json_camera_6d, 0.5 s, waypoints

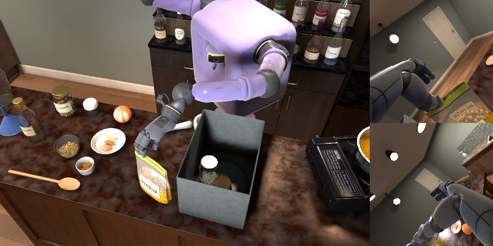R -102 -586 1257, 12 63 -77, -99 14 -4, 83, tips 17 -11 104, 26 92 107, 7 92 107. L -112 81 996, -22 86 46, 59 -26 76, 43, tips 17 -11 106, 26 -69 107, 7 -69 107. Camera 988, -3 -70 -71
{"right": {"position": [-0.102, -0.586, 1.257], "rotation": [-0.085, -0.767, -0.636, -0.989, 0.142, -0.039], "gripper": 0.083, "thumb": [0.017, -0.011, 0.104], "index": [0.026, 0.092, 0.107], "middle": [0.007, 0.092, 0.107]}, "left": {"position": [-0.112, 0.081, 0.996], "rotation": [-0.777, -0.439, 0.451, 0.590, -0.261, 0.764], "gripper": 0.043, "thumb": [0.017, -0.011, 0.106], "index": [0.026, -0.069, 0.107], "middle": [0.007, -0.069, 0.107]}}

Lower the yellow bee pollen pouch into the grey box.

{"right": {"position": [-0.102, -0.585, 1.257], "rotation": [-0.085, -0.767, -0.635, -0.989, 0.142, -0.039], "gripper": 0.083, "thumb": [0.017, -0.011, 0.104], "index": [0.026, 0.092, 0.107], "middle": [0.007, 0.092, 0.107]}, "left": {"position": [-0.117, 0.127, 1.042], "rotation": [-0.777, -0.438, 0.452, 0.591, -0.261, 0.763], "gripper": 0.025, "thumb": [0.017, -0.020, 0.106], "index": [0.026, -0.060, 0.107], "middle": [0.007, -0.060, 0.107]}}
